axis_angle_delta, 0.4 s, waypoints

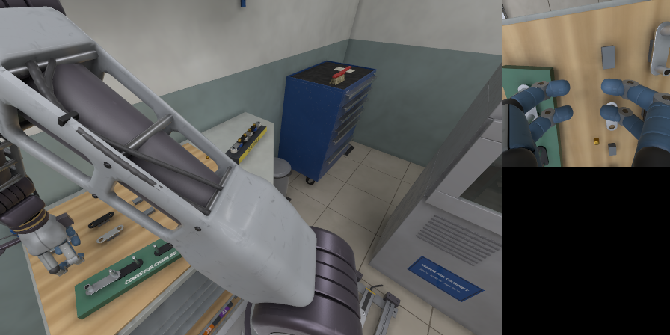R 773 250 75, 0 0 -100, 99 -11 0, 35, tips 18 -26 130, 18 25 131, -18 25 130, -18 -25 130. Base. Camera 242 127 604, 51 -57 -65, -74 -67 0

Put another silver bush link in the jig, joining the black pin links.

position: 9.3 2.3 -0.7; rotation: 0.05 -0.02 1.00 5.1; gripper: 3.5; thumb: 0.0 0.0 0.0; index: 0.0 -0.1 0.0; middle: 0.0 0.0 0.0; ring: 0.0 -0.1 0.0
